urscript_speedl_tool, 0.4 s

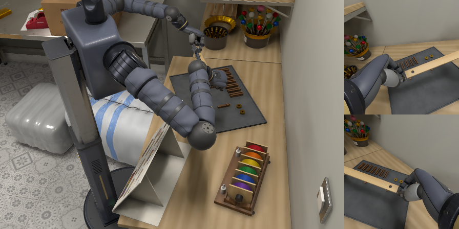R 144 943 1157, -9 91 41, 98 1 20, 0, tips 14 40 124, 17 51 126, 7 44 68, -10 41 61, -22 40 55. L 87 944 1422, 9 91 -41, -98 0 -21, 0, tips 14 -40 124, 17 -51 126, 7 -43 69, -10 -41 61, -22 -40 55. Base. Camera 1170, -3 69 72, 100 4 0

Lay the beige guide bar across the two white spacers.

speedl(in_tool([0.000, 0.000, 0.000, 0.00, 0.00, 0.00]), a=5) # right
rq_move(255) # right
set_thumb([0.000, 0.000, 0.000]) # right
set_index([0.000, 0.000, 0.000]) # right
set_middle([0.000, 0.000, 0.000]) # right
set_ring([0.000, 0.000, 0.000]) # right
set_little([0.000, 0.000, 0.000]) # right
speedl(in_tool([0.000, 0.000, 0.000, 0.00, 0.00, 0.00]), a=5) # left
rq_move(255) # left
set_thumb([0.000, 0.000, 0.000]) # left
set_index([0.000, 0.000, 0.000]) # left
set_middle([0.000, 0.000, 0.000]) # left
set_ring([0.000, 0.000, 0.000]) # left
set_little([0.000, 0.000, 0.000]) # left
set_base([0.001, 0.000, -0.118])
